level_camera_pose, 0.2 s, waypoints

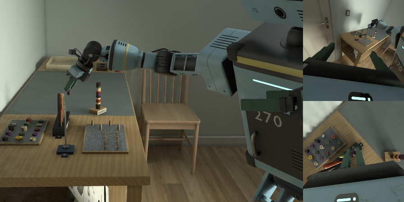R -333 432 1513, -52 83 20, 37 0 93, 14. L 225 194 674, -76 23 61, 64 5 77, 110. Base. Camera 587, 2 30 95, 100 -6 0
R417608628448583520537500593014 L556549419424523561564505577110 B500500500

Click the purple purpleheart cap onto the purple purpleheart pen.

R416608629448583520537500593000
